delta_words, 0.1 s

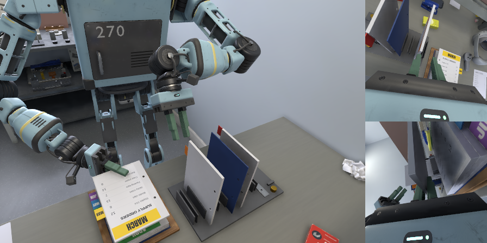R -142 564 462, 92 4 -40, -3 100 4, 7. L 22 416 487, 28 77 -57, -80 -14 -58, 26. Base. Camera 1385, 4 61 80, 100 -7 0

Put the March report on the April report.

R down 8 tipaway 0 close 7 L right 18 up 11 near 3 cw 4 tipright 8 B500500500
